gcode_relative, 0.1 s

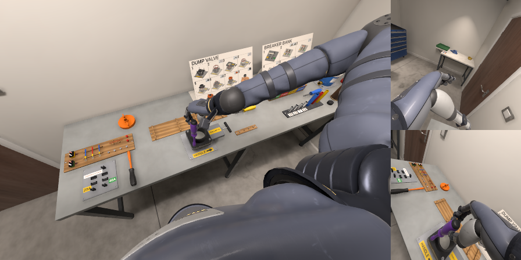R 434 -156 1129, 3 8 -100, 87 48 7, 20, tips 15 29 124, 24 65 125, 6 63 125, -11 43 56, -22 42 51. L 397 402 1464, 74 40 -54, 48 -88 0, 96, tips 15 12 123, 21 -106 124, 4 -106 125, -13 -107 122, -28 -104 102. Base. Head -22 57. Camera 113 -29 1617, 50 -20 -84, -38 -92 0

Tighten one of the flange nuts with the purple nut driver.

T1 G91 G1 X0.6 Y0.1 Z0.0 A0.2 B-0.1 C4.5 S5.7
